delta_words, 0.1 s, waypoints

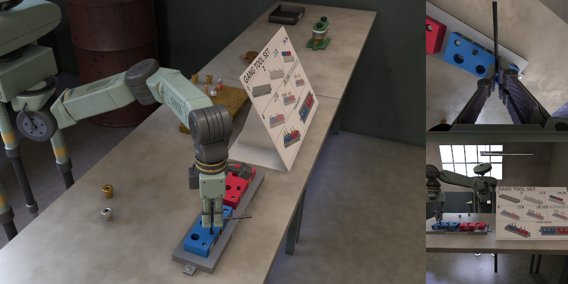R -10 671 683, 0 100 -1, 9 -1 -100, 3. Base. Camera 767, -1 56 83, 100 1 0

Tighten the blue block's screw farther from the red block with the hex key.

R left 1 away 1 ccw 18 close 3 B500500500
